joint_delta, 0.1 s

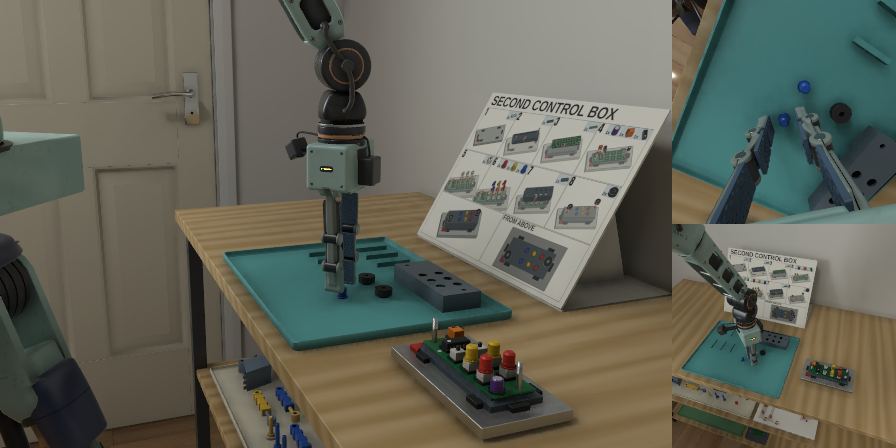R joints -31 44 -3 106 4 30 34, 450 234 41, 0 0 -100, 13 99 0, 30. Torso joints 398. Base. Camera 708 -655 338, -28 93 -24, 96 29 0

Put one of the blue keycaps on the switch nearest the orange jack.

R500507501500501493500500 B500500500
